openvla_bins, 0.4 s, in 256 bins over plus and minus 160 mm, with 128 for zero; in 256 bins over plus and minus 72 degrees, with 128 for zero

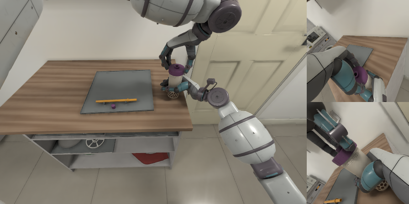R 52 -76 668, -98 15 14, 0 -69 72, 0, tips 21 43 150, 29 67 151, 6 57 148. L 104 -155 592, 1 69 72, 86 36 -35, 61, tips 21 -17 153, 30 -98 155, 6 -99 154. Camera 485, 0 -69 -72

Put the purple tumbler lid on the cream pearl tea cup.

128 128 128 128 128 128 0 128 128 128 128 128 128 128 128 128 128 134 135 128 130 130 99 128 128 128 128 128 128 128 128 128
